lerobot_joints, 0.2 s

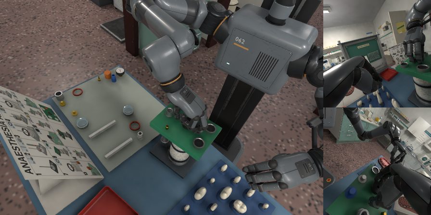R joints 89 66 -66 110 125 -65 -34, 503 -33 230, 1 0 -100, -10 100 0, 48, tips 17 15 123, 26 79 125, 6 79 125, -13 40 66. L joints 12 43 7 135 66 -68 23, 529 176 235, 23 -52 -82, -84 32 -44, 0, tips 16 -38 123, 24 -49 124, 6 -50 124, -13 -51 121. Torso joints 609. Base. Camera 849 101 723, -53 -35 -77, -62 78 7
{"right_j1.pos": 89.4, "right_j2.pos": 65.6, "right_j3.pos": -66.4, "right_j4.pos": 109.5, "right_j5.pos": 125.3, "right_j6.pos": -65.0, "right_j7.pos": -34.5, "right_grip.pos": 50, "right_thumb_x.pos": 16.7, "right_thumb_y.pos": 14.7, "right_thumb_z.pos": 123.5, "right_index_x.pos": 26.4, "right_index_y.pos": 78.8, "right_index_z.pos": 125.1, "right_middle_x.pos": 5.6, "right_middle_y.pos": 79.0, "right_middle_z.pos": 124.9, "right_ring_x.pos": -13.1, "right_ring_y.pos": 40.2, "right_ring_z.pos": 66.4, "left_j1.pos": 11.6, "left_j2.pos": 42.7, "left_j3.pos": 7.4, "left_j4.pos": 135.5, "left_j5.pos": 66.0, "left_j6.pos": -67.9, "left_j7.pos": 22.5, "left_grip.pos": 0, "left_thumb_x.pos": 15.7, "left_thumb_y.pos": -38.1, "left_thumb_z.pos": 123.2, "left_index_x.pos": 23.6, "left_index_y.pos": -49.0, "left_index_z.pos": 124.4, "left_middle_x.pos": 5.6, "left_middle_y.pos": -50.1, "left_middle_z.pos": 124.0, "left_ring_x.pos": -13.0, "left_ring_y.pos": -51.5, "left_ring_z.pos": 121.0, "t1.pos": 608.8, "forward.pos": 0.0, "left.pos": 0.0, "turn_left.pos": 0.0}

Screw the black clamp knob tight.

{"right_j1.pos": 87.4, "right_j2.pos": 54.9, "right_j3.pos": -61.6, "right_j4.pos": 95.7, "right_j5.pos": 132.0, "right_j6.pos": -83.6, "right_j7.pos": -59.6, "right_grip.pos": 42, "right_thumb_x.pos": 16.7, "right_thumb_y.pos": 19.7, "right_thumb_z.pos": 123.5, "right_index_x.pos": 25.4, "right_index_y.pos": 72.8, "right_index_z.pos": 125.1, "right_middle_x.pos": 5.6, "right_middle_y.pos": 72.9, "right_middle_z.pos": 124.9, "right_ring_x.pos": -13.2, "right_ring_y.pos": 40.2, "right_ring_z.pos": 66.6, "left_j1.pos": 11.5, "left_j2.pos": 42.7, "left_j3.pos": 7.4, "left_j4.pos": 135.4, "left_j5.pos": 66.1, "left_j6.pos": -67.9, "left_j7.pos": 22.5, "left_grip.pos": 0, "left_thumb_x.pos": 15.8, "left_thumb_y.pos": -41.2, "left_thumb_z.pos": 122.4, "left_index_x.pos": 23.6, "left_index_y.pos": -51.9, "left_index_z.pos": 124.3, "left_middle_x.pos": 5.6, "left_middle_y.pos": -49.9, "left_middle_z.pos": 123.3, "left_ring_x.pos": -13.5, "left_ring_y.pos": -52.1, "left_ring_z.pos": 121.1, "t1.pos": 608.8, "forward.pos": 0.0, "left.pos": 0.0, "turn_left.pos": 0.0}
